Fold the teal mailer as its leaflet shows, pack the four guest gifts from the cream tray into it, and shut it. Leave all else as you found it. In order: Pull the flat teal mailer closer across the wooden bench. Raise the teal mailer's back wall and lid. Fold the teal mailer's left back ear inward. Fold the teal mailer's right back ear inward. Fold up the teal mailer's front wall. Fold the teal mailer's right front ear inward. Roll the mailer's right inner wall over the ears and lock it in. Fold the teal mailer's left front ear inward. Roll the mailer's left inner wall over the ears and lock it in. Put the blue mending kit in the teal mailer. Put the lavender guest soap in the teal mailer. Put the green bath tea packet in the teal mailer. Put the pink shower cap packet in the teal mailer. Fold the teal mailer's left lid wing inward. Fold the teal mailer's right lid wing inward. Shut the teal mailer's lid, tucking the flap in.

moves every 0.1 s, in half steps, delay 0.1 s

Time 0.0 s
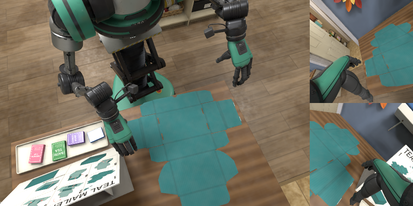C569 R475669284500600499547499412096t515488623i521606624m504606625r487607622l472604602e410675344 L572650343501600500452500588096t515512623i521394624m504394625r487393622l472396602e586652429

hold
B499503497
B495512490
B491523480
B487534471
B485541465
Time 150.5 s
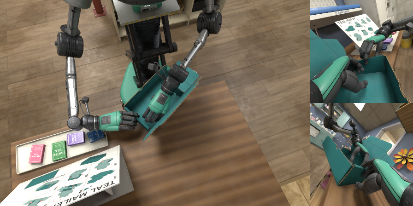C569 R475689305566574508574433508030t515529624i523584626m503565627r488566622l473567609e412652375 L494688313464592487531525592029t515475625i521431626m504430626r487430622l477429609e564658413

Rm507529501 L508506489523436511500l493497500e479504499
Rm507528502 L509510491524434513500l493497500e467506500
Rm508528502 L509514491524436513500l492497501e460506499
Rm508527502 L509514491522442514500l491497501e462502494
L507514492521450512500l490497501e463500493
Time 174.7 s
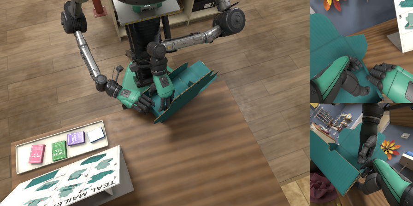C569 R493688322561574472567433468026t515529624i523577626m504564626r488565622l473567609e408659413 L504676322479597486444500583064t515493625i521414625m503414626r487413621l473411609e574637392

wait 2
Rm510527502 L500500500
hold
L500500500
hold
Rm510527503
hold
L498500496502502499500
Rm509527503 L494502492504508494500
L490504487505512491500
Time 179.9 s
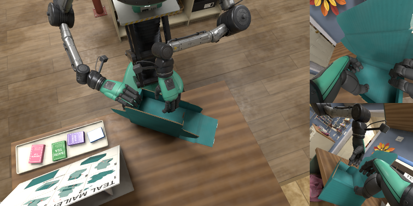C569 R480671323560575473568434469046t515517624i521577625m504578625r487578621l473579609e396651416 L510670317482598490449500586048t515485625i521422625m504422626r487421621l473419609e578632390

R507498519503500505500t500512499i500495500m500497500l500498500 L562494500499506498500t500498500i500501500m500500499
R507498514506498513500t500501500i500500501m500499500l500499500 L573502519500516496500t500496500i500502500m500501500
R508498512508496523500t500507499i500496500m500497500 L589506538498526492500t500500501i500499500m500499500e589478567
R511498510513494532500t500495500i500501500m500499500 L603510560499538489500t500501500e607466591
R512500512516494539500 L612512578501548488500
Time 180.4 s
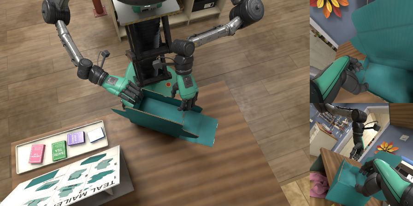C569 R482671327554581476574441467037t515523624i521575626m504575625r487575621l472577609e391647414 L527668320484598491458502591044t515483625i521424625m504423625r487422621l473420609e593629399

R511500510520494543500t500495501i500501500 L616514591500554487500
R512498507519496546500 L617512593500556487500
R511500506519496546500 L612514593500556487500
R510502506519496544500 L605514587500552487500
R507502506518496538500 L591512576499546489500
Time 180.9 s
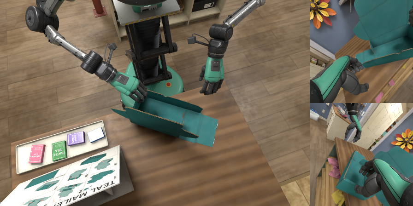C569 R483672330521597491591477465040t515519625i521574625m504574625r487575621l472577609e386640394 L556671342493600496502504600046t515484624i521423625m504422625r487422621l473420609e616615433

R506500504514496529500 L575510560500536491500
R504500503508498516500 L545504534499522494500
L518502514
R500500500501500502500
hold
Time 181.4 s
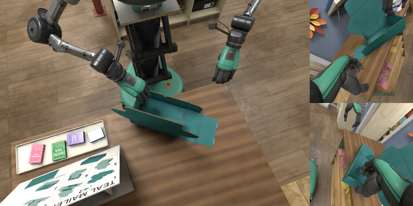C569 R484672331500600500594501465040t515519625i521574625m504574625r487575621l472577609e391641382 L571673355499600496529504596046t515484624i521423625m504422625r487422621l473420609e619604451

hold
R501500502
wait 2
L500498500
R501498502
L501498502
hold
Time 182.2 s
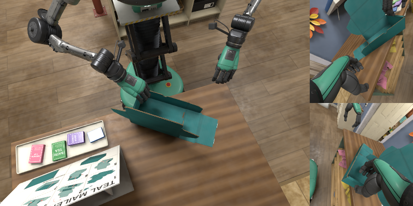C569 R484672331499600501594501465040t515519625i521574625m504574625r487575621l472577609e392641382 L571673355499600497528503596046t515484624i521423625m504422625r487422621l473420609e619604451

hold
hold
R491512480500496500500t500501500i500499500m500499500r500496500l500496500
R485524463500492500500t500506499i500498500r500494500l500494500
R486536465t500503500m500498500r500498500l500499500
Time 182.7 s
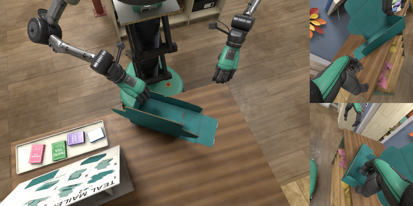C569 R483673329499600501594501467039t515520625i521574625m504574625r487573621l472575609e392641382 L571673355499600497528503596046t515484624i521423625m504422625r487422621l473420609e619604451

R491544482t500505500i500496500m500495500r500496500l500496500
R496550495t500503500i500496500
R498548501t500504500i500495500m500495500r500495500l500495500
R501534502t500504500i500495500m500495500r500495500l500495500
R500516500t500504500i500496500r500495500l500495500
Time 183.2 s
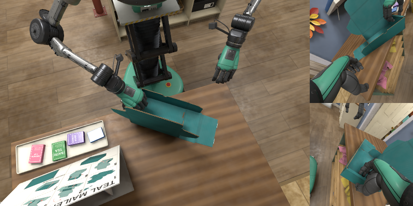C569 R481684326499600501595501469027t515526624i521568625m504568625r487567621l472570609e393642382 L571673355500600497528503596046t515484624i521423625m504422625r487422621l473420609e619604451

R500504500t500504500i500495500m500495500r500495500l500495500
R500502500t500504500i500495500m500495500r500495500l500494500
Rt500504500i500495500m500495500r500495500l500495500
Rt500504500i500495500m500495500r500495500l500494500
Rt499504500i500495500m500495500r500495500l500494500
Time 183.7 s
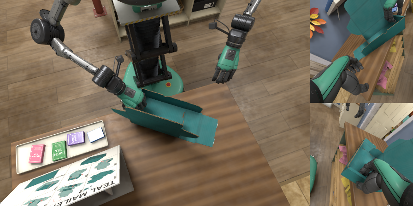C569 R481686326499600501595501469014t516532624i521561625m504560625r487559622l473561609e393643383 L571673355500600497528503596046t515484624i521423625m504422625r487422621l473420609e619604451

R500500500500498500500t499504500i500495500m500495500r500495500l500494500
Rt500505500i500495500m500495500r500499500l500494500
Rt500500499i500495500m500499500
Rt501507498i500497499m500499499r500498499
Rt501516495i500494497m500497498
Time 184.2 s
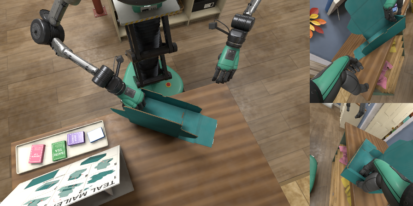C569 R481686326499600501595501470008t515533625i521555626m504556626r487556622l472554610e393643383 L571673355499600497528503596046t515484624i521423625m504422625r487422621l473420609e619604451

Rt502524491i499491495m500495497r501497499
hold
Ri499488496m501494498r501497499l501498499
Ri499487495
Rt501520492m501493497
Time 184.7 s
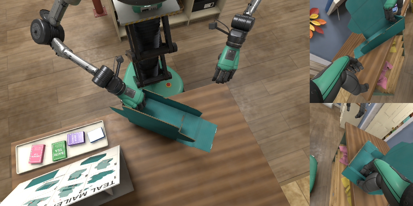C569 R481686326499600500595501470004t516537624i521556626m504556625r488555621l473553609e393643383 L571673355499600497528503596046t515484624i521423625m504422625r487422621l473420609e619604451

Rm500494497
hold
hold
R508498498500490500500
R518498496500478500500
R526498494499468498500
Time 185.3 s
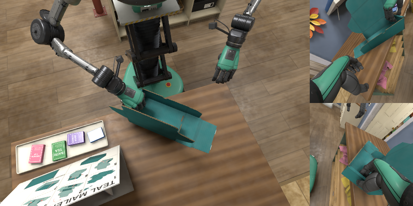C569 R482686326499600501596501472004t516536624i520556625m504555625r488554621l473552609e393643382 L571673355500600497528503596046t515484624i521423625m504422625r487422621l473420609e619604451

R528500494499462498500
R531500494500458500500
R531500494502456499500t499520492m500496498
R531500494502456499500
R532500494500456500500
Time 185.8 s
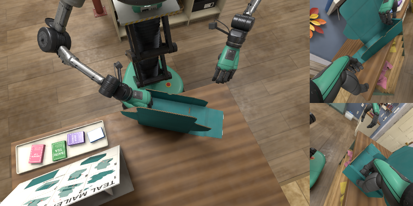C569 R489686324499600500600501504004t517537624i520557626m504554625r488552621l473552609e402645374 L571673355500600497528503596046t515484624i521423625m504422625r487422621l473420609e619604451

R531498496500458500500
R529498495500462500500
R524500495500468500500t498520492
R521500497499472498500
hold
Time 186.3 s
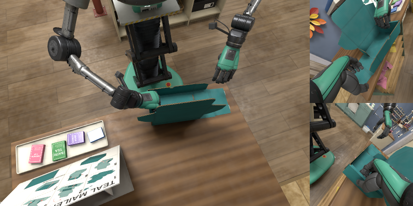C569 R496686323499600501593501537004t516537624i520557626m504555625r488552621l473552609e413645365 L571673355500600497528503596046t515484624i521423625m504422625r487422621l473420609e619604451

R504498500500494500500
R500500500
hold
hold
hold
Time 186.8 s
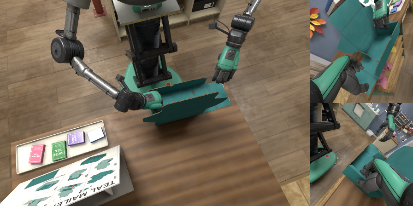C569 R497686323499600501590500544004t516537624i520557626m504555625r488552621l473552609e416645363 L571673355499600497528503596046t515484624i521423625m504422625r487422621l473420609e619604451

R498498501500492500500
R498498501500486500500t497519492i500485494
R500500500500482500500
R500500500500484500500
R499498498500490500500
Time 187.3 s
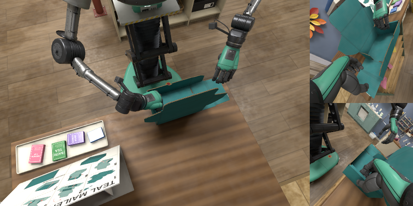C569 R497686323499600500586500552004t516537624i520557626m504554625r488552621l473552609e417645362 L571673355500600497528503596046t515484624i521423625m504422625r487422621l473420609e619604451

hold
hold
hold
Rt499510497i500493498m500498499 L501510502493502503500
Rt500499500i500499500m500499500r500499500 L503522505486502507500
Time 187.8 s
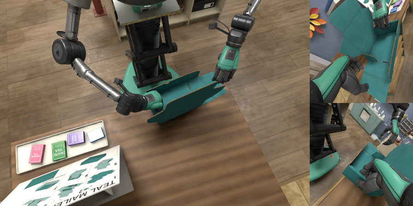C569 R497686322499600501584500554004t515536624i520556625m504555625r488553621l473552609e418645361 L571673355499600496528504596046t515484624i521423625m504422625r487422621l473420609e619604451

Ri500501500m500501500r500501500l500501500 L506532508477502508500
Rt500499500i500502500m500502500r500502500l500502500 L506534508476504509500
Rt500499500i500503500m500503500r500503500l500503500 L506536508474504510500
Rt500501500i500500499m500500499r500501500l500501500 L506536508474504510500
R500500500500504500500t499495500i500505500m500506500r500507500l500506500 L502532510477504508500
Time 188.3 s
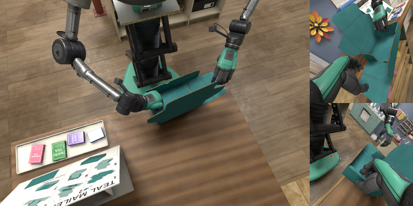C569 R497686322499600501584500554010t515534624i520559626m503557625r488555621l473554609e418645361 L572681356492597477530525592046t515484624i521423625m504422625r487422621l473420609e618603456

R498498501500508500500t500492500i500508500m500510500r500509500l500514500 L500526509483504506500
R498494501500514500500t500497500i500503500m500504501r500506500l499509500 L499522507486502504500
R496486500500530500500t500495500i500505500m500506501r500508501l499511500 L497522508486498502500
R494476501500542500500t500496500i500504500m501505500r500507501l500508500 L497522512487494501500
R491460500501532497500 L495522522487486501500
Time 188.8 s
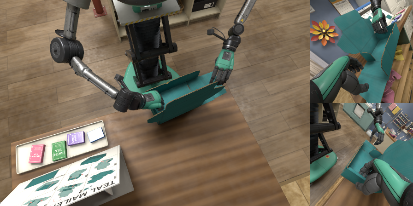C569 R497684322499600501591500541023t515528624i520565625m503565626r488565621l472567609e415645363 L572688357488592463531539587046t515484624i521423625m504422625r487422621l473420609e617607460

R488452497501514497500 L492518526487482501500
R484458494502502495500m500501500 L488516530488476503500
R483476492503500492500 L486514531488474503500
R484496494503500492500 L486516535490472502500
R488512497502500495500 L484514536492470502500e490520511
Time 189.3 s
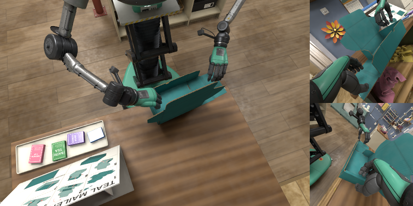C569 R494676322504600502595495531030t515524624i520569626m504569625r488570622l473572609e410643365 L569692364493588452514548587046t515484624i521423625m504422625r487422621l473420609e614612465

R493522499501500497500 L486514535494470501500
R498524501 L487512533494472501500
R501522502 L488516530496474500500
R498524501i501501500 L486514527498478501500
R497526499m500502503 L477514517500482500500
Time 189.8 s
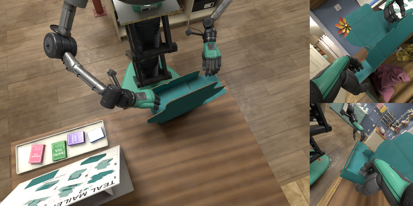C569 R493678321507600502595492531029t515524624i520569625m504567623r488570622l473572609e409644366 L566695372505585447493553584046t515484624i521423625m504422625r487422621l473420609e611618469

R496526500 L468512511502484499500
R496526500m499505505 L462512504502486499500
Rm499507506 L466508503500488500500
Rm499509507 L480506500
Rm499510507 L492502497
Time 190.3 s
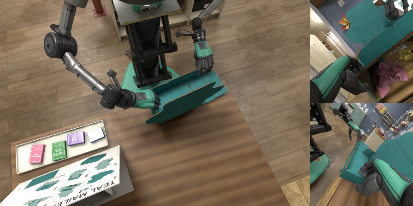C569 R493679321508600502595492531028t515524624i521570626m504564621r488570622l473572609e409644367 L559698375511585448482553583046t515484624i521423625m504422625r487422621l473420609e604629473

Rm499511508
L500500496
Rm499511508
Rm499512508
R495528498m499513508
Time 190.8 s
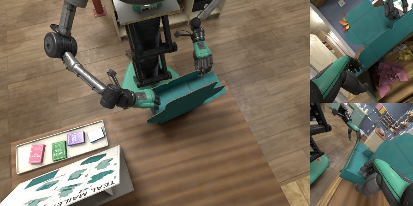C569 R493678322509600502595491531029t515524624i521570626m504566623r488570622l473572609e409644367 L559698375511585448482553583046t515484624i521423625m504422625r487422621l473420609e603630473

Rm499513507 L501502493
Rm499514507
hold
Rm499514507
Rm499515506
Li500499500l500499500
R495516498503496507500m499516506 L500500500t500504500i500495500m500496500r500496500l500495500
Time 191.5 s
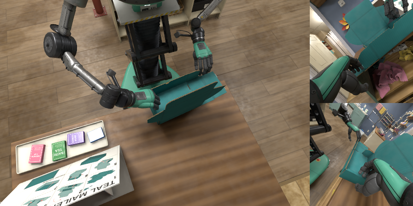C569 R493678321509600502595491531029t515524624i521570626m504567624r488570622l473572609e408644367 L559698375511585448482553583046t515484624i521423625m504422625r487422621l473420609e603631473

R494494496503488507500 L498500505502498499500
R501482497t500494500i500505500m499521504r499506500l500506500 L496500511t500504500
R512478503500498504500t500489500i500511500m500522500r499511500l500510500 L496500515500496500500i500499500
R541482516500522504500t500485500i500515500m501507496r500512500l500514500 L496500520500496500500
R577490528499552507500m501499497r500511500 L494500520500496500500
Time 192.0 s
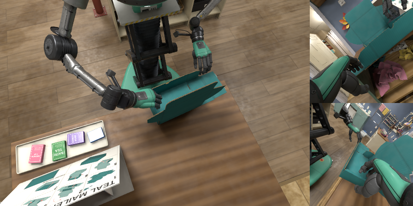C569 R494675321506600503594494534052t515517625i521577626m503591629r487577622l473579609e410643364 L558698377513585449480553583055t515488624i521418625m504418625r487418621l473415609e602630474

R601498536499572507500m500494498l500506500e533536518 L496500515500496500500
R606500536498576505500m500496499l500501500e549540519 L497500512500496500500
R582506528499558503500l500501500 L497502508500496500500t500503500i500498500m500497500r500497500l500498500
R544510514498532501500 L495500503
R514532507 L491502500501498502500i500498500
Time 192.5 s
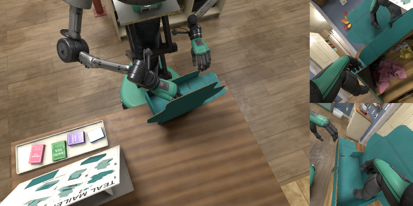C569 R515675329502600501598498483062t515508624i521585626m504586626r487586622l472588609e418650368 L557698380514585449478553582057t515489624i521417625m504417625r487417621l473414609e602630475

R501554502 L485500496503498501500
R500570500 L482500495
R500576500 L481502493503498501500
R501570502 L483502492503498501500
R499556503 L482502491503498501500
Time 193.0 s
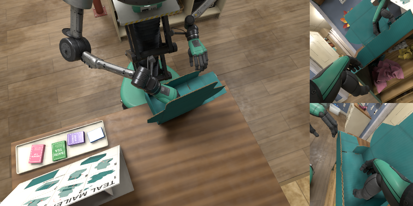C569 R516690329502600500598498481062t515508624i521585626m504586626r487586622l472588609e419653372 L553699379514586451476551582060t515491624i521416625m503416625r487415621l473413609e599634476

R498542501 L483500492502498499500
R498534501 L484500494
R498528501 L489500496
R496528502 L496500497501500502500
Rt500503501
